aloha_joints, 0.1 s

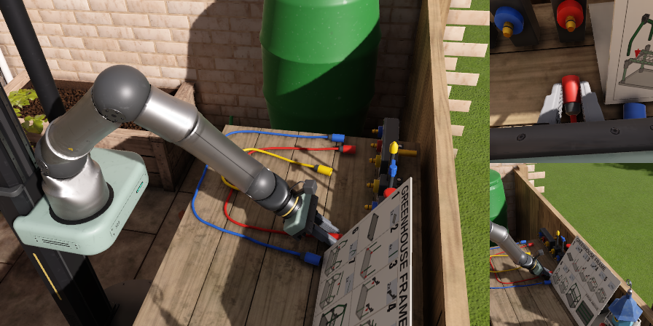R joints 22 44 30 113 -149 26 -44, 682 19 878, 76 1 -66, 1 -100 0, 22. Torso joints 502. Base. Camera 735 -715 1754, -24 71 -66, 96 26 -8
[0.386, 0.760, 0.527, 1.964, -2.600, 0.456, -0.767, 0.20, 0.502, 0.000, 0.000, 0.000]

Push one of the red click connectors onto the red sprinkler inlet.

[0.376, 0.725, 0.516, 1.961, -2.570, 0.425, -0.779, 0.00, 0.502, 0.000, 0.000, 0.000]
